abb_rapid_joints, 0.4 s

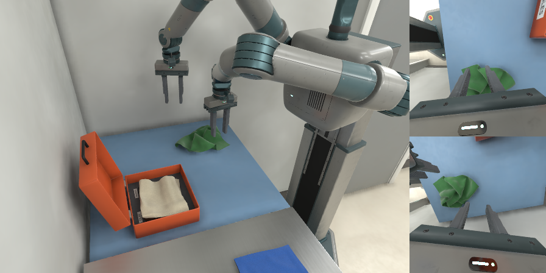R joints 138 -13 141 122 55 42 50, 482 -386 219, 0 0 -100, 86 -52 0, 48. L joints 108 -20 -111 101 -77 61 23, 353 -221 111, 0 1 -100, 100 -3 0, 45. Torso joints 755. Base. Camera 895 572 749, -42 -71 -57, -87 50 2
T_ROB_R: MoveAbsJ [137.5,-12.7,141.0,121.7,54.6,42.4,50.4], vmax, fine, tool0;
T_ROB_R: g_MoveTo 48.3;
T_ROB_L: MoveAbsJ [108.3,-20.5,-111.3,101.3,-76.7,60.7,23.2], vmax, fine, tool0;
T_ROB_L: g_MoveTo 45.0;
Set_torso [755.5];
Set_base [0.0,0.0,0.0];

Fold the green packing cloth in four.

T_ROB_R: MoveAbsJ [137.6,-12.8,141.1,121.7,54.6,42.4,50.5], vmax, fine, tool0;
T_ROB_L: MoveAbsJ [97.0,-24.4,-106.2,99.5,-86.9,70.4,40.8], vmax, fine, tool0;
Set_base [0.1,-0.2,0.0];
